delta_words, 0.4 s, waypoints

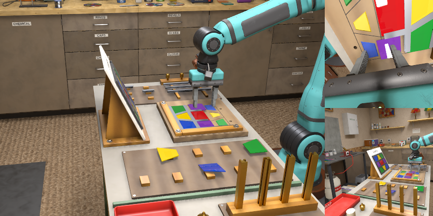R 155 555 1278, 0 100 0, -98 0 -20, 56. Camera 571, 1 41 91, 100 -1 0

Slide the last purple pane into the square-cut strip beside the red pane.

R left 14 down 2 near 10 tipaway 0 open 1
